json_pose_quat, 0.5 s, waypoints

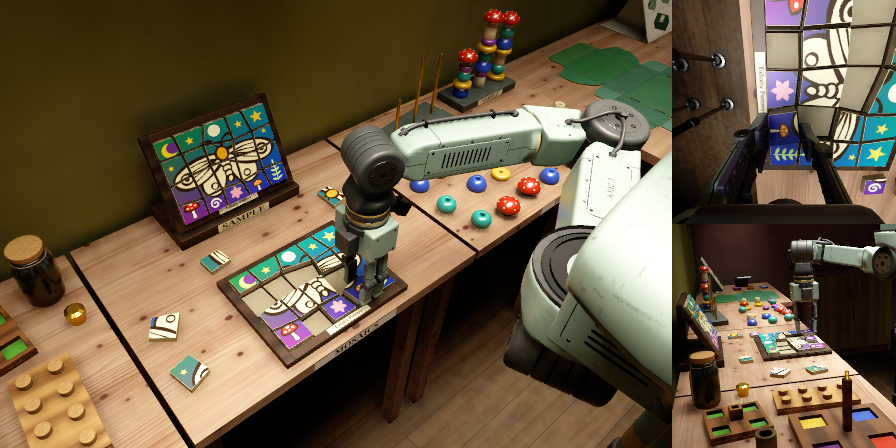R 539 -12 734, 0 0 -100, 100 -6 0, 37. Base. Camera 151 433 1418, 52 -51 -69, -68 -73 3
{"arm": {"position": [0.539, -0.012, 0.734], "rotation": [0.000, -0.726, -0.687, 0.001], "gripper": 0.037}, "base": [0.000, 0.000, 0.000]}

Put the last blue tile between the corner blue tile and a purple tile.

{"arm": {"position": [0.539, -0.012, 0.722], "rotation": [-0.004, -0.726, -0.688, 0.000], "gripper": 0.047}}
